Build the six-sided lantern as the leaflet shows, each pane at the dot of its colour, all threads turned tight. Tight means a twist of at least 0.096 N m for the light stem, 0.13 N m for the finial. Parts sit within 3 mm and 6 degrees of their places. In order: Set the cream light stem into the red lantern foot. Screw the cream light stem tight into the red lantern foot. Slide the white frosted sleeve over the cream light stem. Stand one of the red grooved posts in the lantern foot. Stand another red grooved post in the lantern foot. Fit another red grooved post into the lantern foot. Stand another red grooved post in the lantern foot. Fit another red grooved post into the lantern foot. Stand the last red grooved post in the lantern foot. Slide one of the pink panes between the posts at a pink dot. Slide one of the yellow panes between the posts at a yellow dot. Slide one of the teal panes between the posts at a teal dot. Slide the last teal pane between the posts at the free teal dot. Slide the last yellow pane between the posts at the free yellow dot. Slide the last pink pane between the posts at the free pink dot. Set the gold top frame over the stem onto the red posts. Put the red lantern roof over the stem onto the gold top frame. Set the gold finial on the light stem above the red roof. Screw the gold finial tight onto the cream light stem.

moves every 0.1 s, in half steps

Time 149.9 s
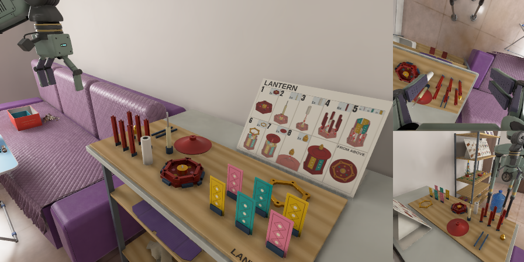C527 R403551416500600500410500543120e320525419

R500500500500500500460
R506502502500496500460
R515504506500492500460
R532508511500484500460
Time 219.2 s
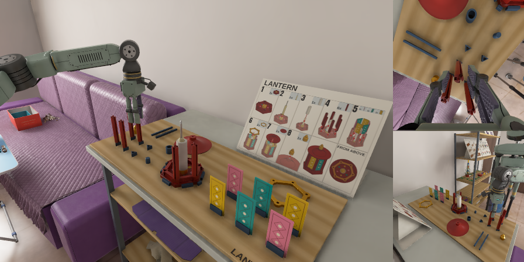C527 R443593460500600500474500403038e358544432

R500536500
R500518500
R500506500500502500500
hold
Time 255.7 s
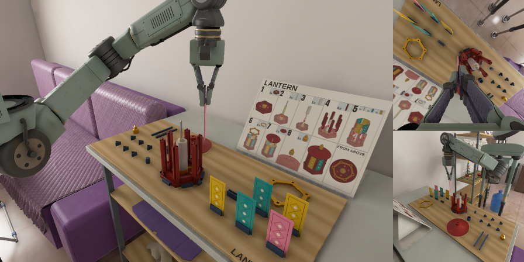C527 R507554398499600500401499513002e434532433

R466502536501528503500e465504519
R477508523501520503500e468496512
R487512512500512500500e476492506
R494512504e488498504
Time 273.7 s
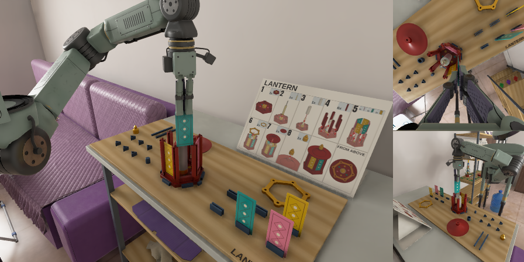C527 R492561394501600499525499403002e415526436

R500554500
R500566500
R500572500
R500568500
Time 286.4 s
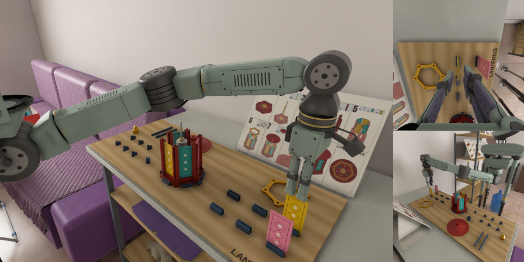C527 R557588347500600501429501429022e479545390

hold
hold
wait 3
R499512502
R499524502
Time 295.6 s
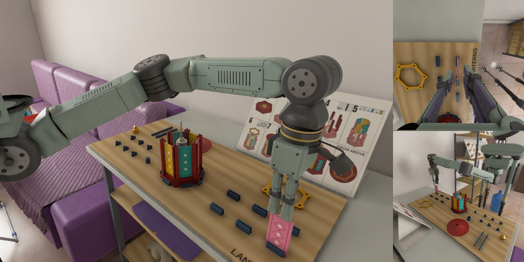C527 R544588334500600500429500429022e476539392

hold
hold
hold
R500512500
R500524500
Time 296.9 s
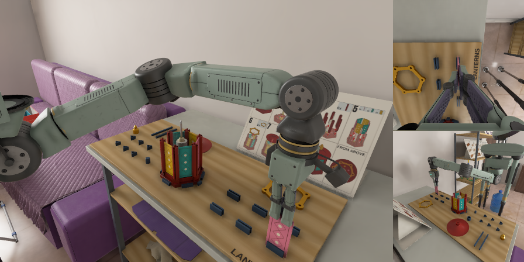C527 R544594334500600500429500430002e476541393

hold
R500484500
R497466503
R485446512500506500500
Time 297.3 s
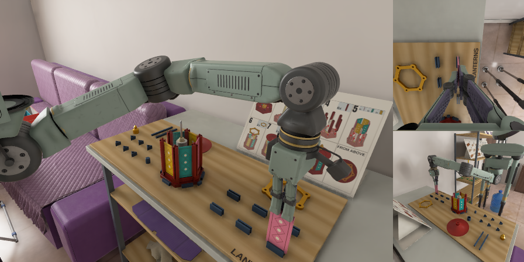C527 R543589334500600500429500430002e476540393

R468436523500512500500
R448434539500520500500
R430438551499526502500
R419440560499532502500
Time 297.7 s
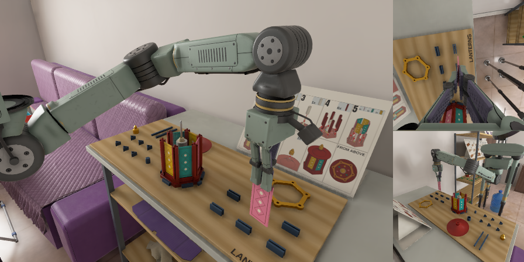C527 R534578341501600500420501440002e469533402

R417440559501532503500
R419442560501532503500
R418442562501532504500
R418444568501534504500
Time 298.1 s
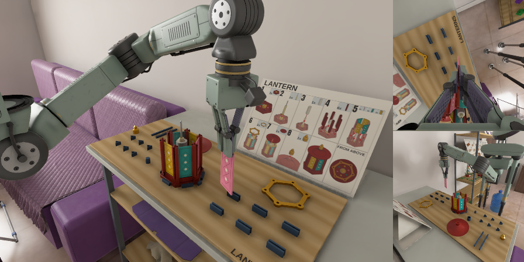C527 R517565353500600500409500459002e455529415

R423450572501534503500
R427460578501534503500
R429466585501532504500
R433474593501532504500
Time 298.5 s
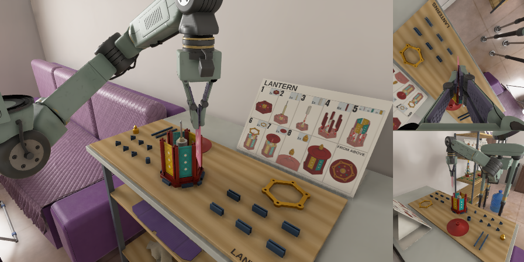C527 R501556368500600500402500482002e442529427

R435482598501534503500e423518555
R442490600501534503500e413508547
R445494606501534503500e400498541
R447498604501532503500e399496532
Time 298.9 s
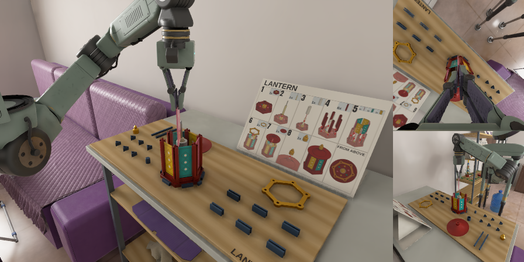C527 R487554391499600501400499508002e424532437

R450500603501530503500e401498526
R457502591501526503500e414494516
R465502573499522502500e435498510
R477508545499514502500
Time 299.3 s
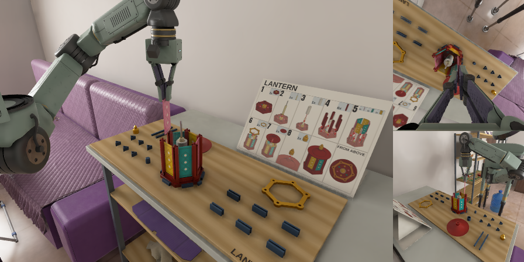C527 R478554408498600501403498526002e406531440

R489514526502508501500
R497512509
hold
hold
hold
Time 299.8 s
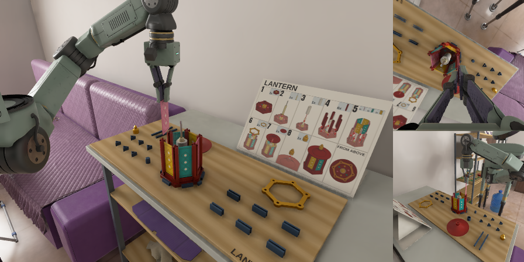C527 R477556410498600502404497528002e403533441

hold
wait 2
R500510500498500499500e494500500
R501520498e488496498
R500526500497500501500e484492496
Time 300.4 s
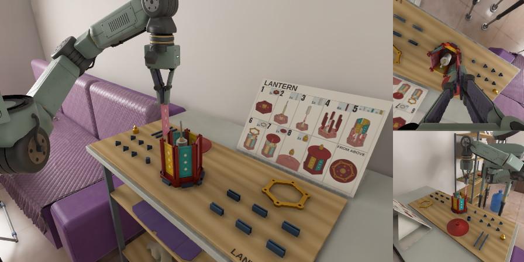C527 R477558410498600501404498528002e402533441

R500528500e484494498
R500540500e488506504
R500554500
R500566500
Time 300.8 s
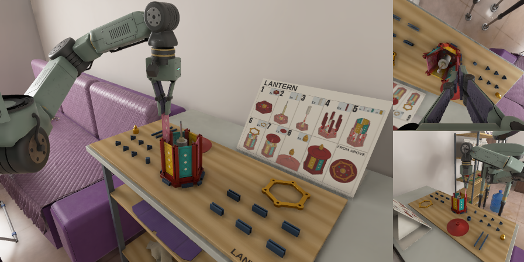C527 R477568410497600501404497528002e400534442

R500572500
R500568500
R500558500
R500544500
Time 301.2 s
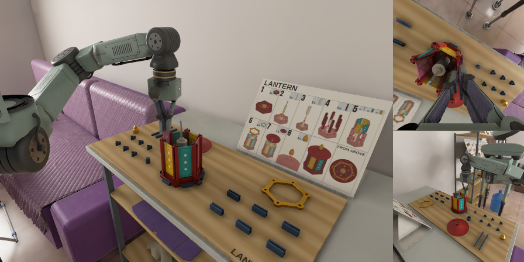C527 R477580410497600501404497528002e399541445

R500528500
R500512500
hold
R500500500
hold
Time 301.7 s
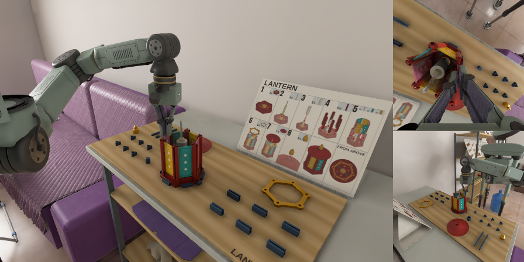C527 R477584410497600501404497528002e398542445

R500500500500500500510
R500498500500500500507
R500496500
hold
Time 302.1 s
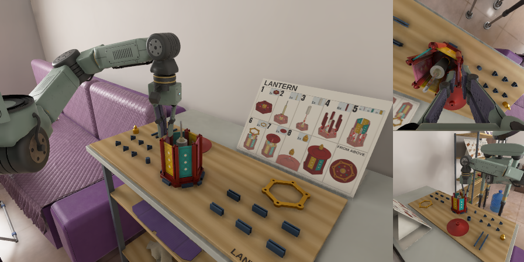C527 R477583410497600501404497528013e398542445

R500494500
R502482501
R505468504500498500540
R522468516500496500540
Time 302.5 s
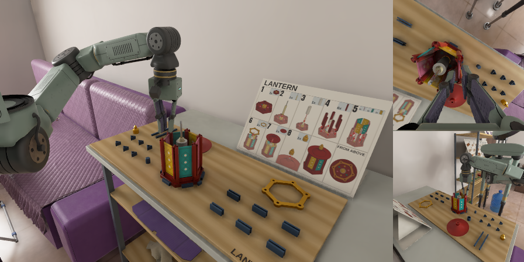C527 R478579411497600501404497527017e399541445

R542476530500492500540
R567488545500488500540
R585496552501486498540
R602500541501484498540
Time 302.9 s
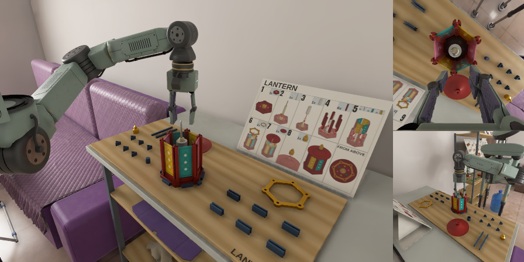C527 R492576420498600500402498519051e408539444

R611500521503484499540
R613500494503484499540
R611500474503484497540
R610500465501484496540
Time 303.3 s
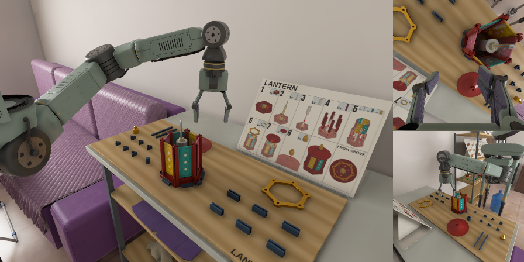C527 R515576419498600500400498507087e428538438

R612500462501484496538
R612502462501484498500
R610502459501484498500
R611506457501482496500
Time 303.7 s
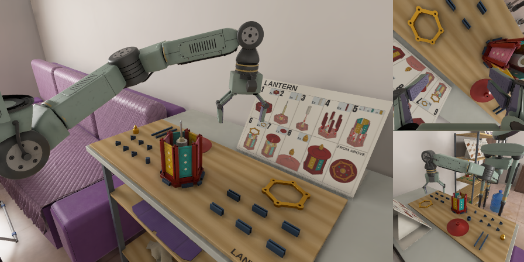C527 R535576413497600499400497498117e450538426

R609512452501482496500
R598528446501482496500
R588544440501482496500
R569564433501482496500
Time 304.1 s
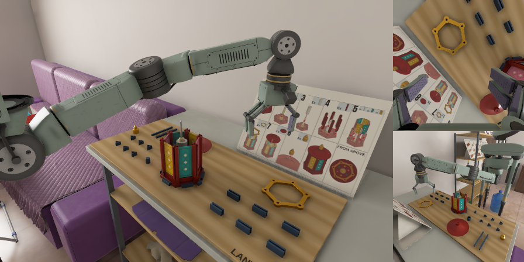C527 R557583401499600499402499483120e469542408

R553578430503482499500
R535588432501482498500
R527592431501484498500
R517582442501486498500
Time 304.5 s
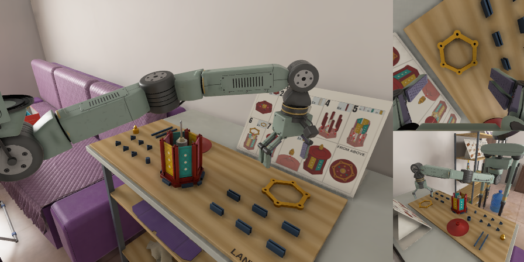C527 R564601387499600500404499471120e476550401

R513572447501490498500
R509550469499492497500
R505534485
R502518494
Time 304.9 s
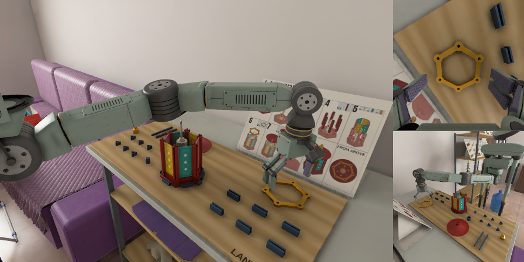C527 R566610381500600500406500467120e478556399

hold
hold
hold
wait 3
R500512500
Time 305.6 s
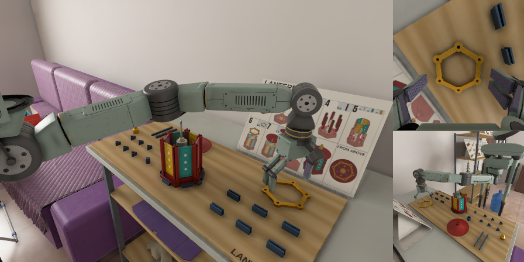C527 R566611381500600500406500467120e478556399

R499526502
R499540502
R499546502
R498540499
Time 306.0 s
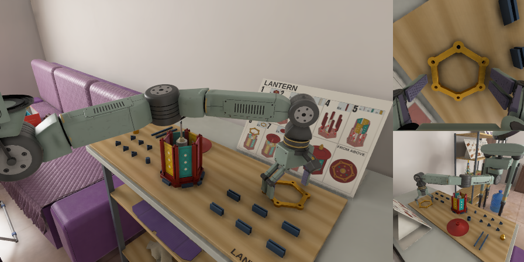C527 R566619381500600500406500467120e478560401

R498526499
R500514500
R500506500
hold
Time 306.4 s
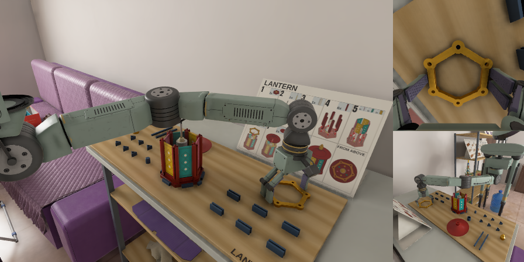C527 R566621381500600500406500467120e478561401

R500498500500500500480
R500498500
hold
hold
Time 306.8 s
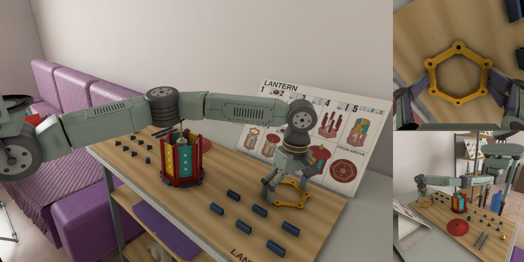C527 R566621381500600500406500467113e478561401

hold
hold
hold
hold
R500484500
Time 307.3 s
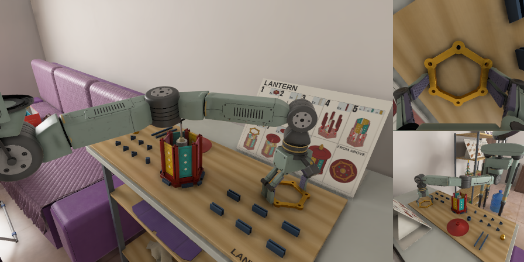C527 R566621381500600500406500467112e478561401

R496466501
R483440505500498500500
R468426512500494500500
R451412518500490500500
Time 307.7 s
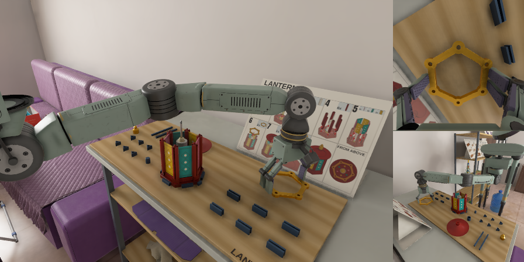C527 R563611382501600500406500465112e475555404

R441406523499488502500
R434406523499488502500
R434406523499486502500
R434406523499486502500
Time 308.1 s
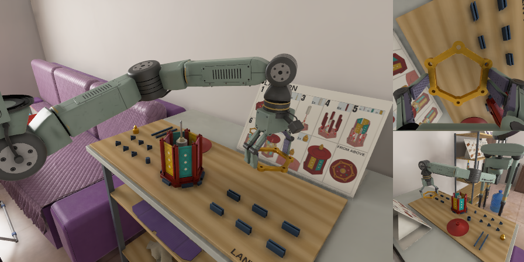C527 R550592387501600500410501457112e464544415

R434406523499488502500
R434406523499488502500
R430412524499486502500
R420424528499484502500
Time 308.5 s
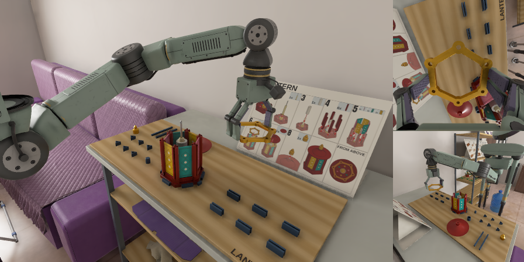C527 R536573391501600500414501449112e453534421

R407438532499484502500
R400464536499486502500
R395488537499486502500e402480548
R393508538499486502500
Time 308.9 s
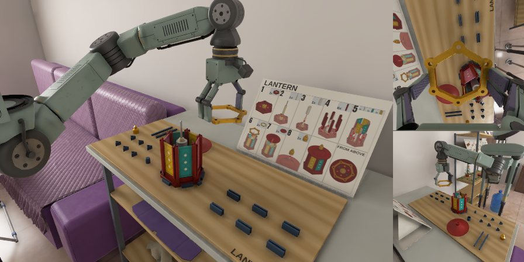C527 R516564397501600500420501440112e435528430

R392524540499486502500
R397540537499486502500
R409552533499488504500
R430564524499492504500
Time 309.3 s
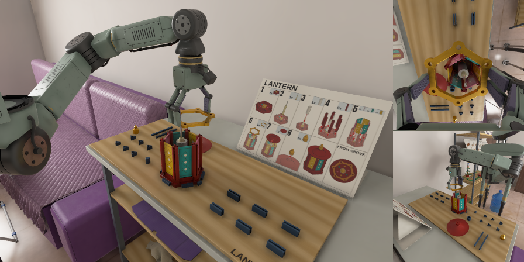C527 R495572405501600501426501432112e413530439

R457568514497496501500
R480558508
R494538504500498500500
R498518499
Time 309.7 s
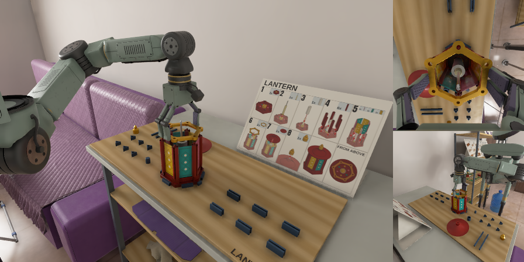C527 R489582406500600500428500431112e407535442

hold
R500500500
hold
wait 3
R502506501
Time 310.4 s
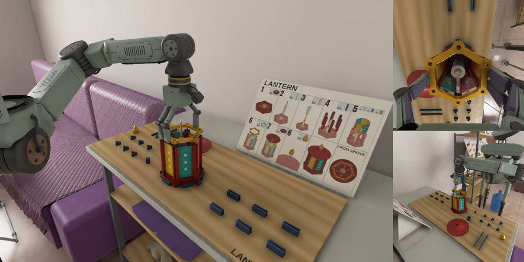C527 R489584406500600500428500431112e407536442

R502512501498498499500
R500512500
R500510500
R500508500
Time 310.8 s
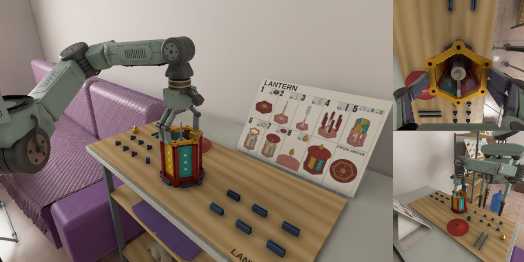C527 R489586407501600499429500430112e407537443

R500508500
R500506500
hold
hold
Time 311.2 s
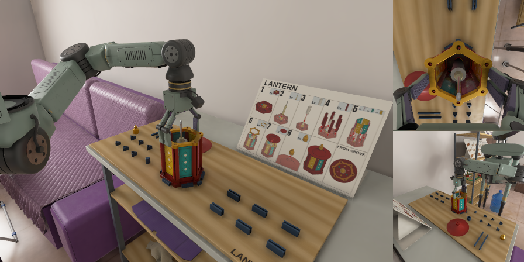C527 R489587406500600499429500430112e407537443

R500498500500500500510
hold
R500496500
R500494500
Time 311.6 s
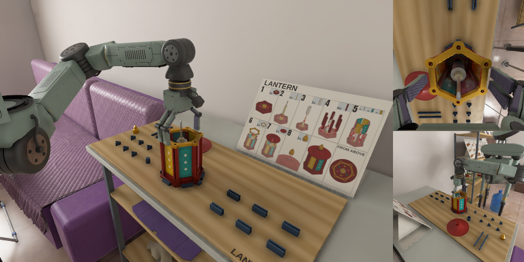C527 R489587406500600499429500430120e407537443

R500482500
R499468502
R498450506
R497440514500496500460
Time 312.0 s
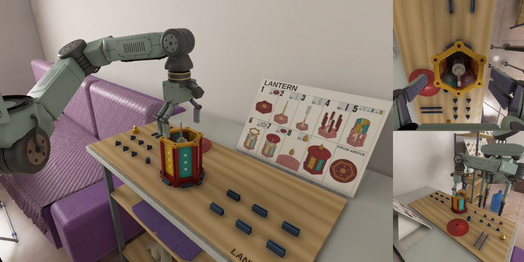C527 R489579407501600499429500430120e407535442

R493446536500486500460
R491464561500478500460
R486484584500470500460
R484496598500464500460
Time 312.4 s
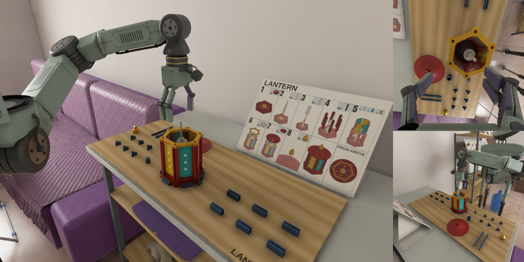C527 R487572421501600499442500419097e402532441

R485508599501462503460
R494516593501464503460
R504528584502464501466
R511538576503464499500
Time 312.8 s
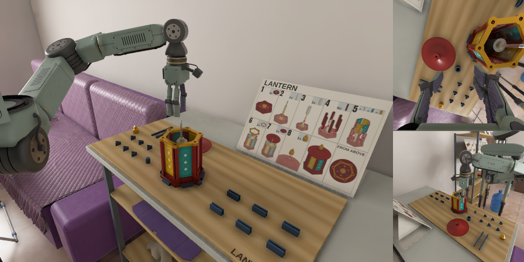C527 R485576439500600499465499406061e397534442

R520554567502462501500
R532566558500462500500
R540574548500464500500
R542578543503464499500
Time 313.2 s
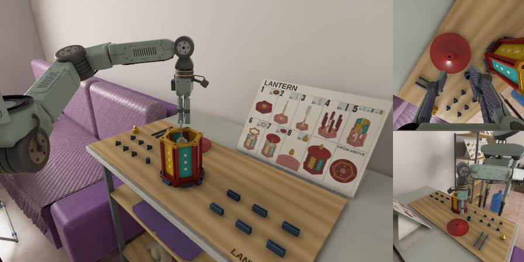C527 R491590451500600499491499400050e401539444

R540574536503468499500
R535564527503474499500
R522544516503484499500
R511530506501492498500
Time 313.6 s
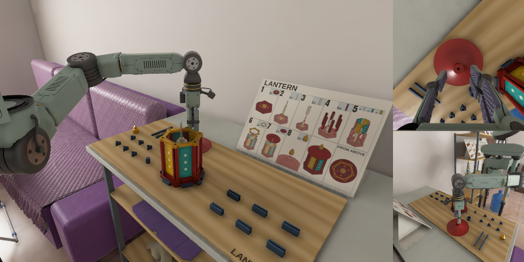C527 R497601456500600500506500400050e408544445

hold
R502506501
hold
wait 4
R500508500
